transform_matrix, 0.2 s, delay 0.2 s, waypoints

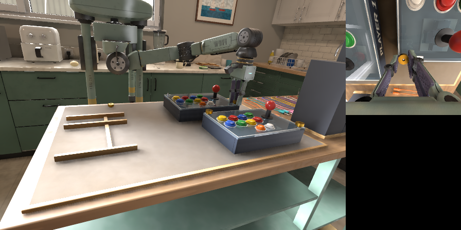R 633 439 85, 0 0 -100, -100 1 0, 22. Base. Camera 1231 -119 305, -85 38 -38, 38 92 8
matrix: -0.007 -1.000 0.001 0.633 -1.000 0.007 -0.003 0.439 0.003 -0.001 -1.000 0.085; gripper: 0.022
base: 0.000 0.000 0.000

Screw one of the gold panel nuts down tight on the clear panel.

matrix: -0.018 -1.000 0.003 0.633 -1.000 0.018 -0.003 0.438 0.003 -0.003 -1.000 0.086; gripper: 0.033
base: 0.000 -0.001 0.000
